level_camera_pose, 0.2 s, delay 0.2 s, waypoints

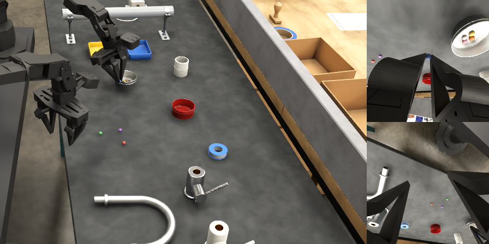R -219 846 1020, 0 100 1, -80 0 61, 66. L -112 909 1388, 33 92 -19, 52 -1 85, 8. Camera 977, 6 61 79, 100 -9 0
R445712505500600501420500561066 L472727597533592481552499585008

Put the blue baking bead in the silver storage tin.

R445712505500600500420500560066 L478730614539590480547499588005
